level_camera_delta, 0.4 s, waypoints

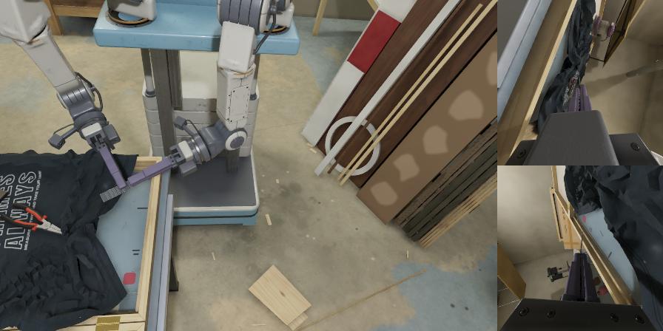R -217 614 431, 54 34 -76, -2 92 40, 0. L -190 611 440, -84 20 -50, 2 -92 -40, 1. Camera 702, 8 77 63, 99 -10 0

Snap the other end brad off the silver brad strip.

R497499498500501500499 L505499503501499501499
